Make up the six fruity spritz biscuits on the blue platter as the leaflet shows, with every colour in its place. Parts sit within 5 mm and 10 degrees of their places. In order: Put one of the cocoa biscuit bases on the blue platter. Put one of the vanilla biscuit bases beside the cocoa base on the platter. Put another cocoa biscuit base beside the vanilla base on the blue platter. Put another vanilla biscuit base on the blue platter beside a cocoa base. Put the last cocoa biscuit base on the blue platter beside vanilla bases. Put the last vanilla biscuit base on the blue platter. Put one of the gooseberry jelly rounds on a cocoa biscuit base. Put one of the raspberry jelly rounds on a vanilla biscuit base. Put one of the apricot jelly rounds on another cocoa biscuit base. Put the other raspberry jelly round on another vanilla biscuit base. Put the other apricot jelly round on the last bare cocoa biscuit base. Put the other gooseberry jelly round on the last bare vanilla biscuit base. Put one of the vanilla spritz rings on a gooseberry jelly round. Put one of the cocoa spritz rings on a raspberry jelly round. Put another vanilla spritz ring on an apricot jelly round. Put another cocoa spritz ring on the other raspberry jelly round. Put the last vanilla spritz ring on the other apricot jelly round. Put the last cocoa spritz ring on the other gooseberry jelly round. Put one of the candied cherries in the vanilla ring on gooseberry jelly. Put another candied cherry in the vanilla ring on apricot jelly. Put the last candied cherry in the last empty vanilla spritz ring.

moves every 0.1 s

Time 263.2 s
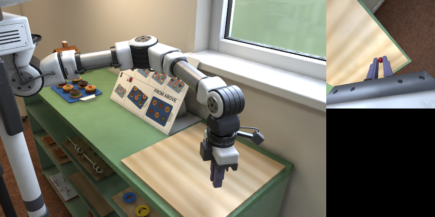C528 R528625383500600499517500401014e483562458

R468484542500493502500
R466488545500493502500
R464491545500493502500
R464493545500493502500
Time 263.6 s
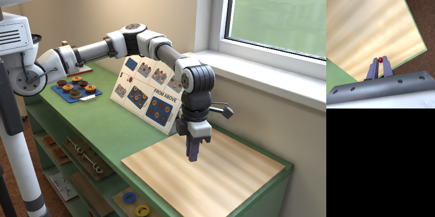C528 R514620402498600499527500404014e474557479

R464496545500493502500
R464497544499493502500
R463498544499492502500
R463499545500492502500
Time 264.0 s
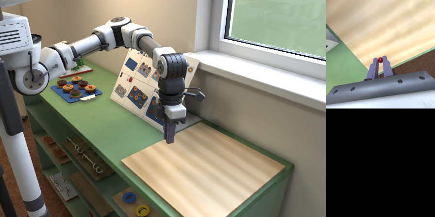C528 R498619422496600498538499408014e459555499

R464500545500493501500
R464501545500493501500
R464501544500493502500
R464501544499493502500
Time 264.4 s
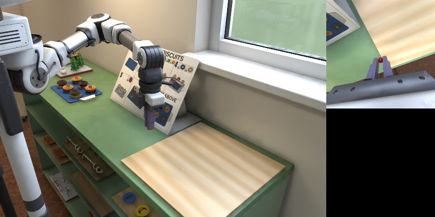C528 R483619441496600497547500412014e439554515

R463502544499492501500
R463502545500492501500
R464501544500493501500
R464501544500493501500
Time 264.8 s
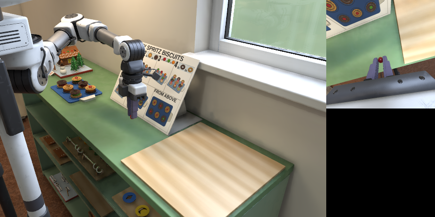C528 R468620460495600496557499418014e411556525

R463501544500493501500
R463501544500493501500
R463501544501493501500
R464501543501493501500
